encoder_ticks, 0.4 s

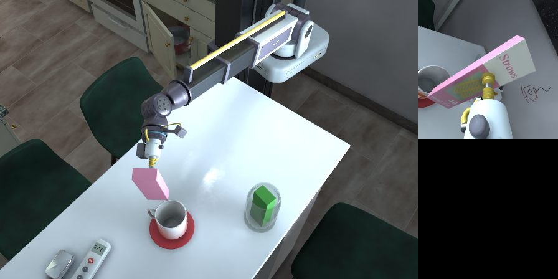R joints 76 106 150 164 51 -46 60, 371 -865 279, 73 -64 -23, -7 -41 91, 0. Torso joints 691. Camera 868 -1072 1217, -43 35 -83, 63 77 0
2916,3257,150,164,2634,1529,2736,0,691

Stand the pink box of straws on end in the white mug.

2894,3223,137,152,2830,1627,2560,0,691
